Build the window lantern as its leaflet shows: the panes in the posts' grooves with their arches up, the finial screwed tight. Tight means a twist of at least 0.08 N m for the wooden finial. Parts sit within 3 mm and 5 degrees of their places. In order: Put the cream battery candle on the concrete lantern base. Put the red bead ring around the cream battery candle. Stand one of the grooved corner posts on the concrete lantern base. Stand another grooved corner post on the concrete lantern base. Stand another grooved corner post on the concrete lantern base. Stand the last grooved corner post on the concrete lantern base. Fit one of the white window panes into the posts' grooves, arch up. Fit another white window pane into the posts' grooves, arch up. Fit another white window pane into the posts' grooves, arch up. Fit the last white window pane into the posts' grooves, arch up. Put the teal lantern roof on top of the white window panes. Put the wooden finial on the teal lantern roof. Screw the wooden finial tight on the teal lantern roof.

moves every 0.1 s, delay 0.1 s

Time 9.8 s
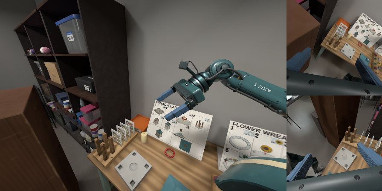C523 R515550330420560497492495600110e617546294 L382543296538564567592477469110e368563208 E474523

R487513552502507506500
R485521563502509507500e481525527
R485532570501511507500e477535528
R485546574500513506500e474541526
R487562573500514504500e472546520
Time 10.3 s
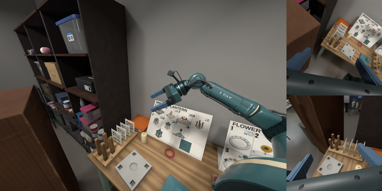C523 R507561360414551510508493599110e608558307 L382543296538564567592477469110e368563208 E474523

R490576567499515502500e471548514
R494588557497516500500e472549506
R498595544496515498500e473548500
R500597530496513496500e474545494
R502591517496511494500e477539491
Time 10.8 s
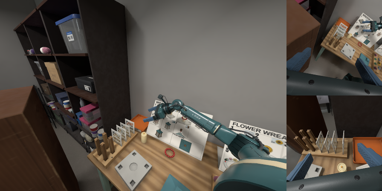C523 R504604389419551529532498595110e593582313 L382543296538564567592477469110e368562207 E474523

R503579507496509494500e482532489
R503561501497507495500e487524490
R502540499498504497500e491515493
R501519499499502498500
R501506499
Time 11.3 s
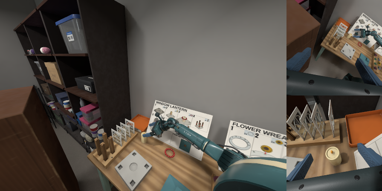C523 R504636392427559535543500590110e584598309 L382543296538564567592477469110e368562207 E474523

hold
hold
R500499500500500500464
hold
hold
hold
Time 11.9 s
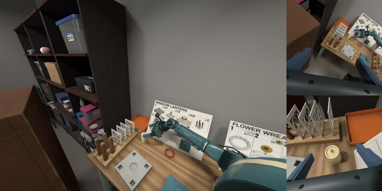C523 R505637392427559535543500590100e584598309 L382543296538564567592477469110e368563207 E474523

hold
hold
hold
R498503500
R495508500
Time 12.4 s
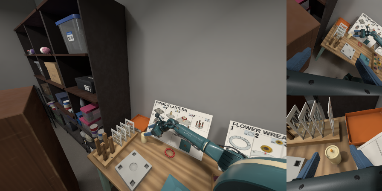C523 R505637392427559535543500590074e584598309 L382543296538564567592477469110e368563207 E474523

R491515499
R488521499500500500491
R486524500
R487523503500500500490
R489519504
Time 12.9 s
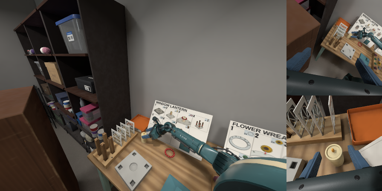C523 R501643391427559535543500590065e578601309 L382543296538564567592477469110e368563207 E474523

R491514503
R495509502
R498504501
hold
R500499500500500500478
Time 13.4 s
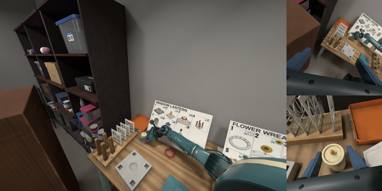C523 R496651393427559535543500590059e572604310 L382543296538564567592477469110e368562207 E474523

R500500500
hold
hold
hold
R500497500
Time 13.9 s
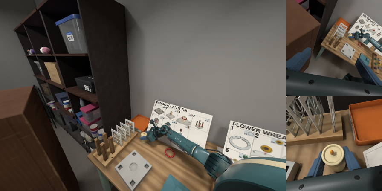C523 R496651393427559535543500590043e572604310 L382543296538564567592477469110e368563207 E474523

R500491500500500500492
R501482500
R500473500
R500473500
R500479500
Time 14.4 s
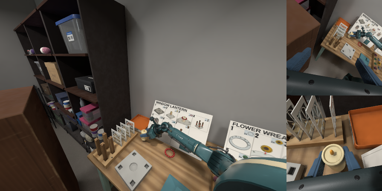C523 R496643393427559535543500590043e575602310 L382543296538564567592477469110e368563207 E474523

R501488500
hold
R500499500
hold
hold
R499500497
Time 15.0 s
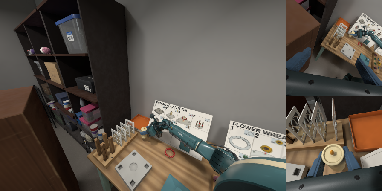C523 R496639393427559535543500590043e577599311 L382543296538564567592477469110e368563207 E474523

R497500491
R494500480500501500500
R491499469
R488500459e516506483
R486499454500501500500
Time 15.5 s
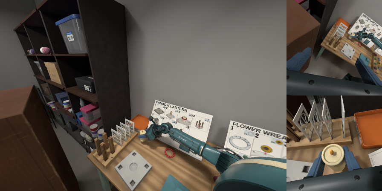C523 R493638383428559536544500590043e582600308 L382543296538564567592477469110e368563207 E474523

R484499451
R484499451500501501500
R485501451
R485502451499501500500
R485504454
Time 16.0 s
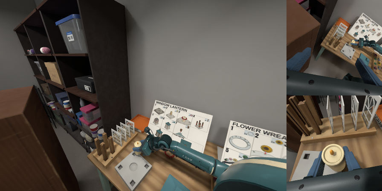C523 R486638358428559537546500589043e588605297 L382543296538564567592477469110e368562207 E474523

R487506458500501500500
R491508470
R495509484
R498507494
R499505498
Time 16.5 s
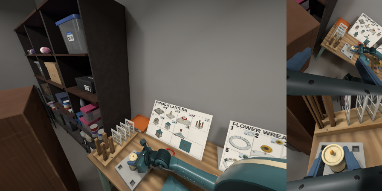C523 R481642342429559538547500588043e586612286 L382543296538564567592477469110e368563208 E474523

hold
hold
hold
R500502501
R500505501
R500506500
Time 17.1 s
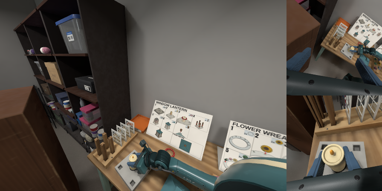C523 R480643341428559538547500588043e586613286 L382543296538564567592477469110e368562207 E474523

R500506499
R500506500
R500506500
hold
hold
